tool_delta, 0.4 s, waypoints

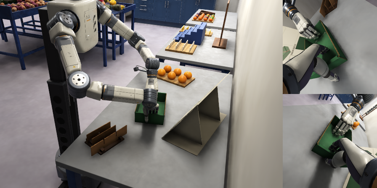R 60 745 1030, 0 100 1, 14 -1 99, 21, tips 16 31 123, 21 67 125, 4 68 125, -13 66 121, -28 64 109. L 80 754 1240, 10 99 4, 13 -6 99, 96, tips 15 12 123, 21 -106 124, 4 -107 125, -13 -107 122, -28 -104 102. Base. Camera 1624, 2 50 87, 100 -4 0

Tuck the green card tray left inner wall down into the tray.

R499496502501500500485t500509498i499492498m500497499r500497501l500500500 L500501504498502501500t500500500i500500500m501505501r500500500l500500500 B500500500
